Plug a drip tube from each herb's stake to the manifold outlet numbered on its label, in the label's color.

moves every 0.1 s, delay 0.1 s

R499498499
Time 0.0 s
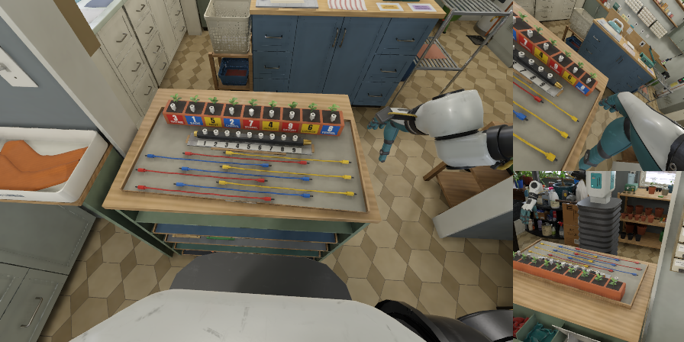C557 R582616351500600500505500600096t515488623i521606624m504606625r487607622l472604602e609515271 E503557

Rm500498500
Ri498500500m500481499r500489501l500498501
R498499500i496500500m500456485r500458494l502476507
Ri495500500m502445462r502437467l506446496
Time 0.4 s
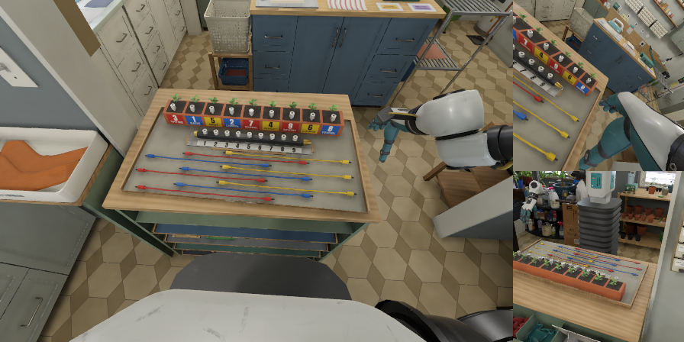C557 R582616351500600500505500600096t515488623i520606624m504594625r487599622l472602603e610515271 E503557

Rm502459456r503449447l507439468
Ri498500500m502482469r502477457l505461455
Rl501489465
Rm500499494r500500496l500500486
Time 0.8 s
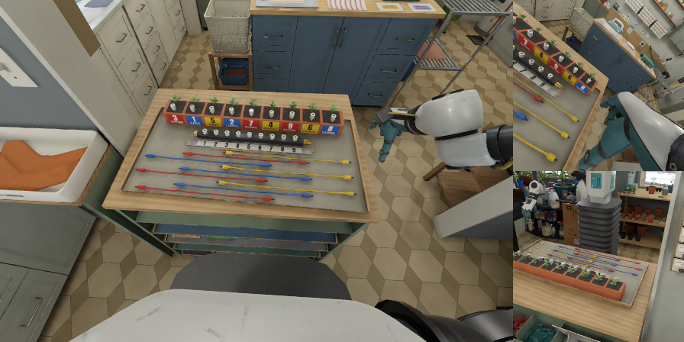C557 R582616351500600500505500600071t515488623i516605624m506544580r490540572l479537570e609515271 E503557

Rt500501500i500499500m500500495r500501495l500501494
Rt500512501i500489501l501501496
R499498499t500514501i500488501
Rt500513499i499485495
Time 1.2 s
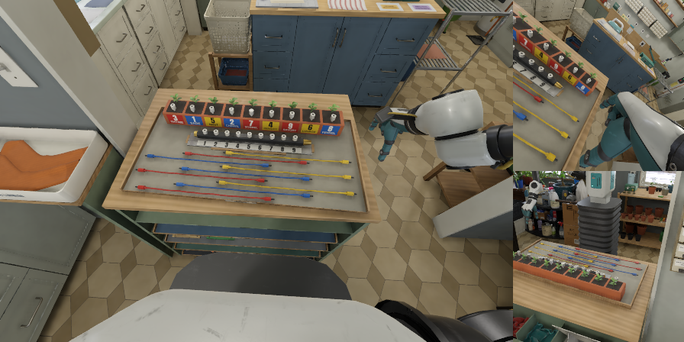C557 R582616351500600500505500600066t515491624i516601625m506543574r490540567l478539561e609515271 E503557

Rt500511493i500486488
Rt501513485i501487483
Rt500511485i501490488
Rt501511489i501490494
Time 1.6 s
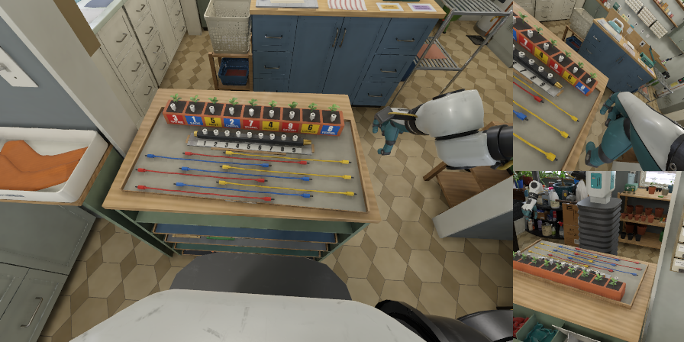C557 R582616351500600500505500600037t516510617i516580613m506543574r490540566l479539560e610515271 E503557

Rt501510495i501490499
Ri501495500
Rt501509499i501495500
Rt500501500i501497499
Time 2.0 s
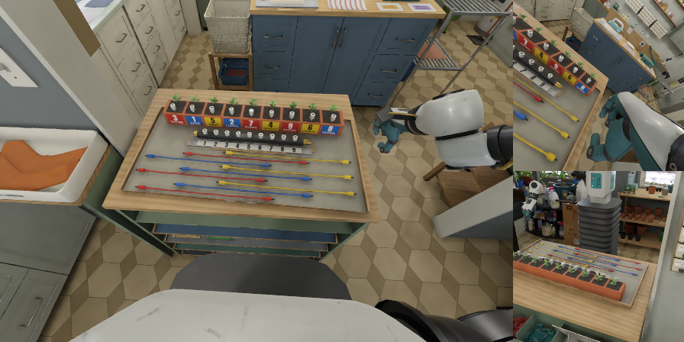C557 R582616351500600500505500600018t517523606i517569608m506543574r490540566l479539560e610515271 E503557

Rt500508497i502487495m500500498r500500497l500500498
Rt500501500i500498500m500500501r500499500l500499500
Rt500502500m500500501l500500501
Rt500505499i500497500m501500500r500501500l501500500
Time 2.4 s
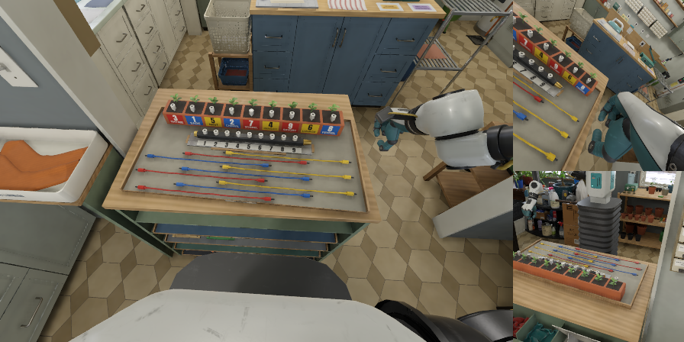C557 R582616351500600500505500600009t517529605i518562606m506543574r490540565l479539559e610515271 E503557

Rt500500501i499502501m500501500r500501500l500500501
hold
Rm500500501
Ri500501500
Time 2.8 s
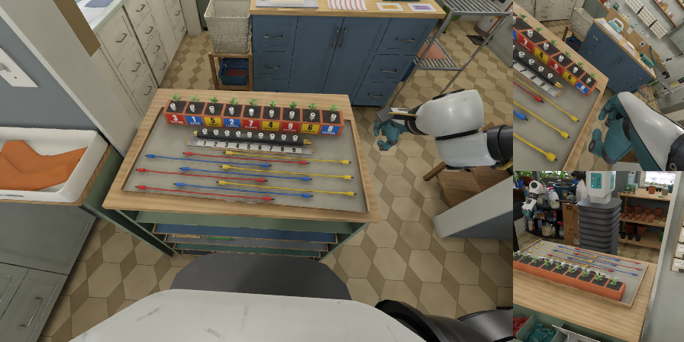C557 R582616351500600500505500600010t517530607i518565608m506544574r490541566l478539560e610515271 E503557

hold
Rl501500500
hold
hold
R498497499
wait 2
R498498500
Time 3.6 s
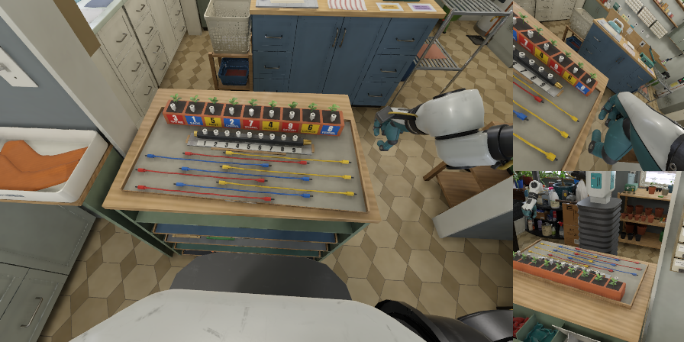C557 R582615351500600500505500600011t517529607i518565608m507544575r490541566l479539560e610515271 E503557

B500503501
B500511504
B501523508
B501534512
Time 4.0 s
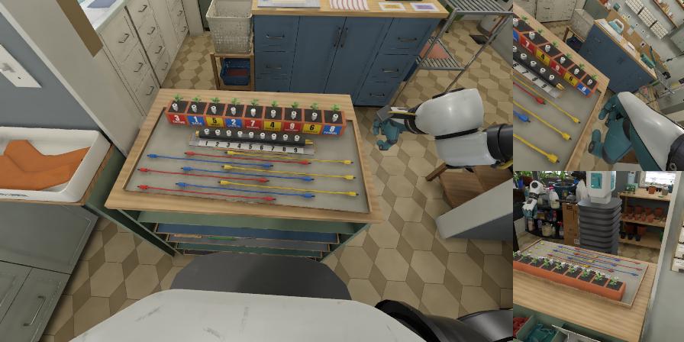C557 R581616351499600500505500600011t517529607i518565608m507544575r490541566l479539560e608515271 E503557

B501544515
B501552518
B501558521
B500562522
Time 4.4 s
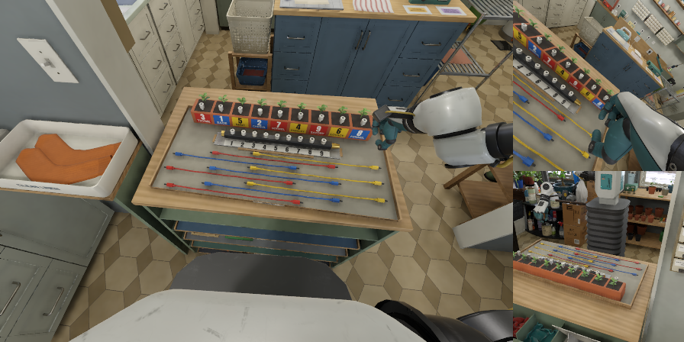C557 R580615351500600500505500600011t517529607i518565608m507544575r490541566l479539560e611514270 E503557

B500564523
B501565523
B501563522
B501561521
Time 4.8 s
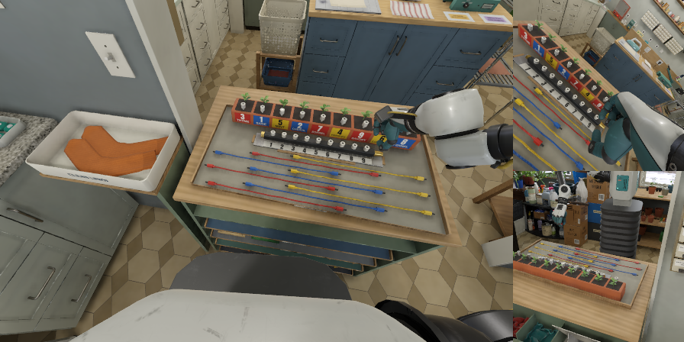C557 R582615351500600500505500600011t517529607i518565608m507544575r490541566l479539560e613515270 E503557

B500554519
B500547517
B501537514
B501528510
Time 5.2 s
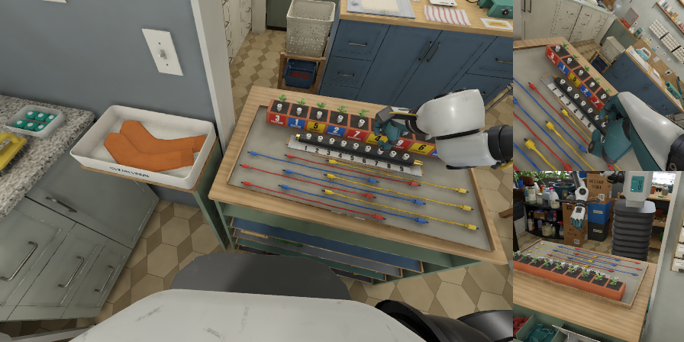C557 R583615350500600500505500600011t517529607i518565608m507544575r490541566l479539560e614515270 E503557

B500517506
hold
hold
B500500500
